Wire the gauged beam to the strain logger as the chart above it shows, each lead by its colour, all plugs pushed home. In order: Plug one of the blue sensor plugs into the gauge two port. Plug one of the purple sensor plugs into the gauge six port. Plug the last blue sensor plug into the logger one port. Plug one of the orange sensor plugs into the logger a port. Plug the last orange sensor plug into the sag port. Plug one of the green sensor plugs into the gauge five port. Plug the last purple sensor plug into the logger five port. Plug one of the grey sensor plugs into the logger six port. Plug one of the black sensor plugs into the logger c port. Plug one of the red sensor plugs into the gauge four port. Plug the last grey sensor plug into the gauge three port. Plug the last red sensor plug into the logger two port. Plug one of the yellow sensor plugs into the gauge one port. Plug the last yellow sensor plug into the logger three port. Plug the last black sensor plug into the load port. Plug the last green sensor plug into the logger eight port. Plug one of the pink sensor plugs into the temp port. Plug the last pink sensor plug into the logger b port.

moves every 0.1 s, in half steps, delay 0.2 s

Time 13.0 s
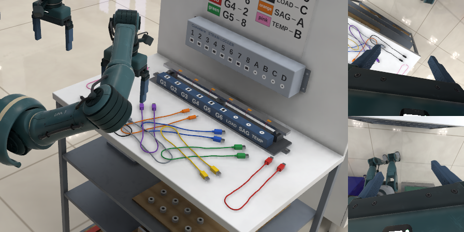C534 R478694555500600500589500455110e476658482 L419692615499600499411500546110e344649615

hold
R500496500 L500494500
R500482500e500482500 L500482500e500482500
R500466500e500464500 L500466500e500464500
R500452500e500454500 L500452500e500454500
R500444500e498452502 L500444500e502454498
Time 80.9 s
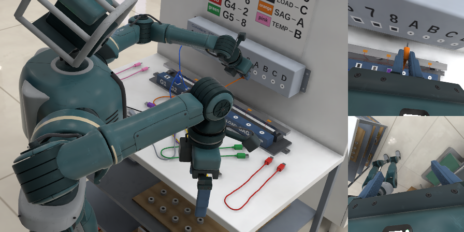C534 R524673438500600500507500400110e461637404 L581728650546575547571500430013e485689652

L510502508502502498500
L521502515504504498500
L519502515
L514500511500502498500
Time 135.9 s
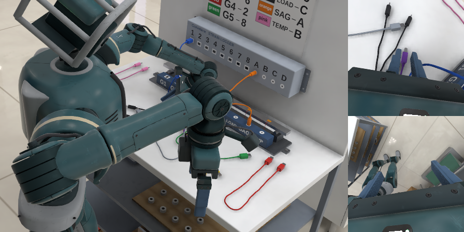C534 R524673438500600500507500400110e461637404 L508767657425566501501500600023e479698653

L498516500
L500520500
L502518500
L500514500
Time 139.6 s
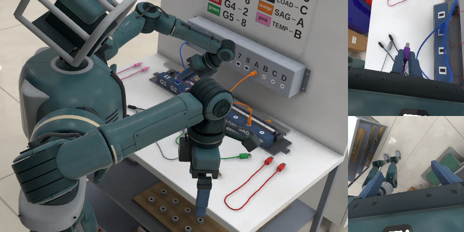C534 R524673438500600500507500400110e461637404 L524740661432569524571553547013e488677651

L526482509485554531500e543484470
L528484509491554532500e537488471
L528484511495554534500e531490473
L528486511497554534500
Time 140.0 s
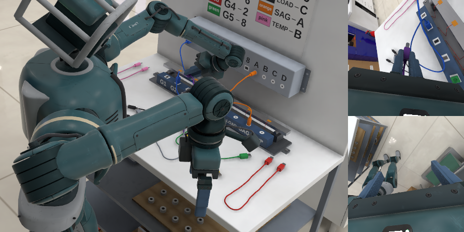C534 R524673438500600500507500400110e461637404 L529735663431559542568572512013e497674645

L528486511501552532500
L526488513505552532500
L526488513509554532500
L529490515513554530500
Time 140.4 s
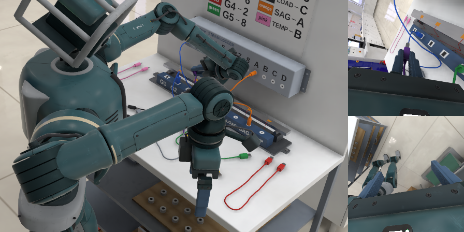C534 R524673438500600500507500400110e461637404 L536732665440543567548587488013e503672640

L529490515515554527500
L529490517519552525500e494496504
L531490521521552523500e481510519
L531492523523552521500e471522529
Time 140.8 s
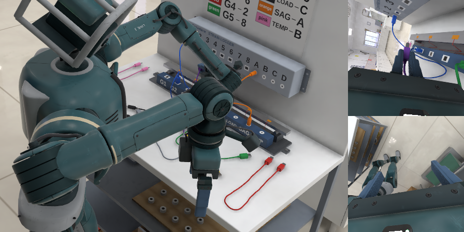C534 R524673438500600500507500400110e461637404 L542730668464524590522596483013e505670638

L531492525525550517500e469522529
L529494527523546513500e467522529
L531494529514532507500e473520523
L529496529508516504500e484516513
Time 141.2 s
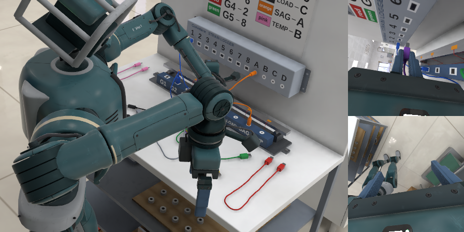C534 R524673438500600500507500400110e461637404 L548729673497505600503600495013e500674642

L519496519e494508504
Le498506502
hold
hold
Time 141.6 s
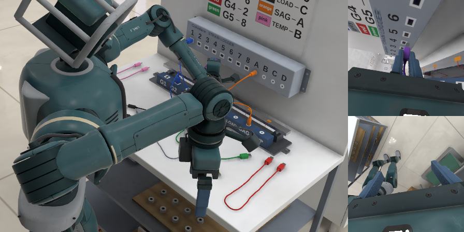C534 R525673438500600500507500400110e461637404 L553728678508500600499600500013e496677645

L509496514500512500500
L517492525502522500500e465500523
L515492525502518500500e469510521
L511498516e484514511
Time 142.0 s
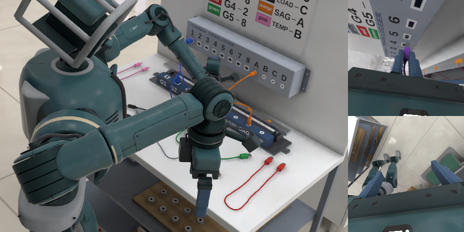C534 R525673438500600500507500400110e461637404 L554727680513500599499600500013e495677646

L510498510e494512504
L508500508e496506502
L506500508e498506502
L506500508e498508502
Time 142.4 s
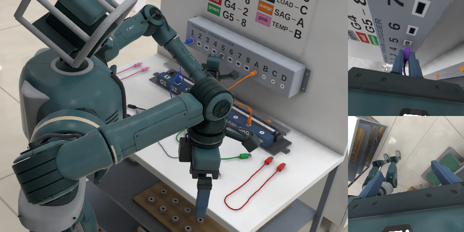C534 R525673438500600500507500400110e461637404 L557727683519499598499600501013e491679649

hold
hold
hold
L504500506
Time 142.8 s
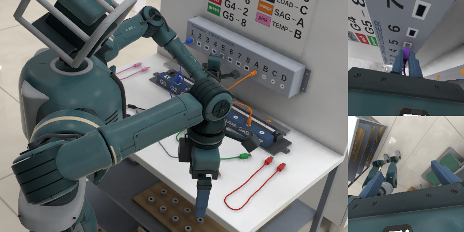C534 R524673438500600500507500400110e461637404 L557727684519499598499600501013e490681649

Le498504502
L504500506
hold
hold
hold
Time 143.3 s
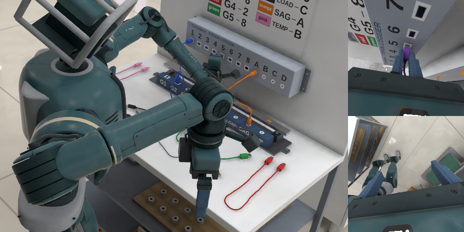C534 R524673438500600500507500400110e461637404 L558727685519499598499600501013e490681650

Re500500498 L504500506e498506502
L506500510e494508502
L508500512e500510500
L511500514e500508500
L513500516e500508500
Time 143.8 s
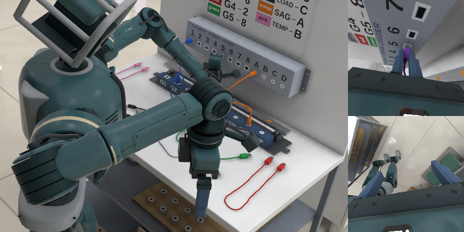C534 R524673438500600500507500400110e461637404 L558727685519500598499600500013e490682650

L515500517
L511500514
hold
hold
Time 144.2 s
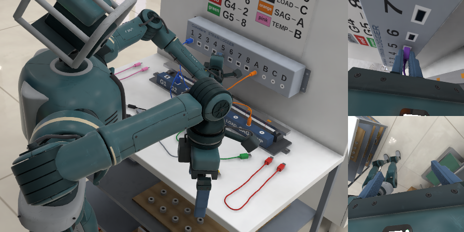C534 R524673438500600500507500400110e461637404 L559727686518500598499600501013e490684650

L504500508500502498512
L500500502
L498502500500502500500
hold
hold
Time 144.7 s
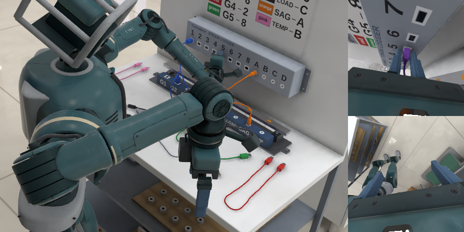C534 R525673438500600500507500400110e461637404 L559727686519500598500600500024e489683650

hold
hold
hold
hold
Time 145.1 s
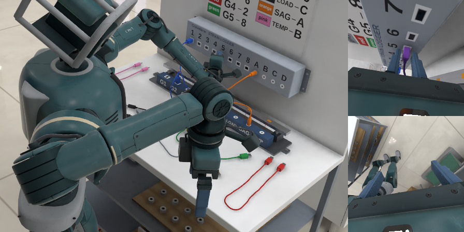C534 R524673438500600500507500400110e461637404 L559727686519500598499600501025e489683650

L497500480
L492500458500498500500
L486494438496492498500
L479488433490486498500
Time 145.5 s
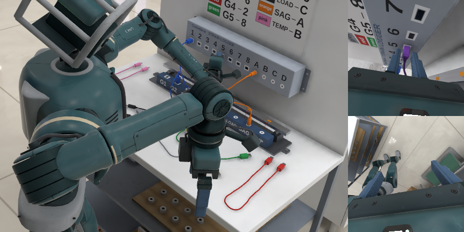C534 R524673438500600500507500400110e461637404 L558727683519500598499600500025e489683650

L480488445482474497500
L481496461476464493500e535488479
Re500498500 L479504469472456491500e545466468
L475506471470452487500e547452464
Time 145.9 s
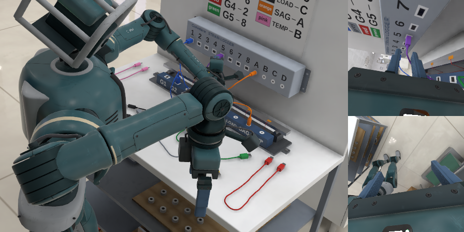C534 R524673438500600500507500400110e461637404 L554725671505509599502600491025e492683648

L473508473469450483500e537456469
L471514475471450481500e525474477
L471518479473450479500e512486488
L473518481473452475500e502494498
